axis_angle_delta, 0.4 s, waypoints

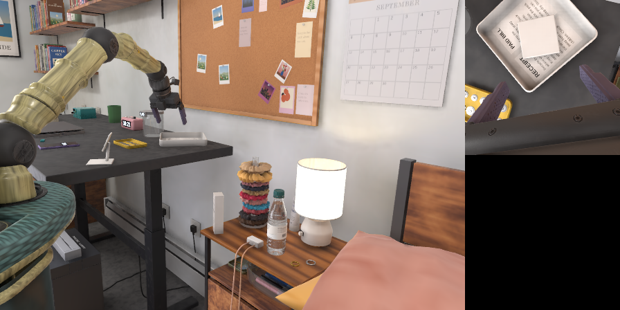R 750 -202 485, 45 -14 -88, -27 -96 1, 108. Camera -641 -524 672, 97 5 -23, 5 -100 2

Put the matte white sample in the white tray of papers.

position: -2.7 0.7 1.8; rotation: 0.24 0.97 0.03 2.8
